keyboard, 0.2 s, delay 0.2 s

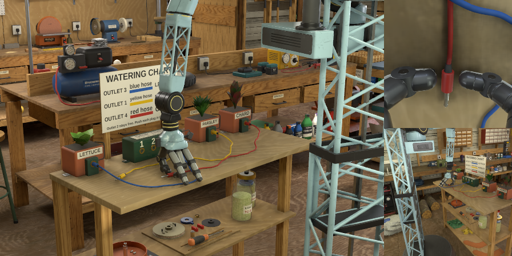R -73 731 1976, 3 100 -4, 61 -5 -79, 25, tips 0 -25 157, 30 125 157, 0 23 160, -30 124 157. Base. Camera 735, 0 27 96, 100 0 0

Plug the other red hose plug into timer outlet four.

> x11 thumb 0 1 0 middle 0 -2 0
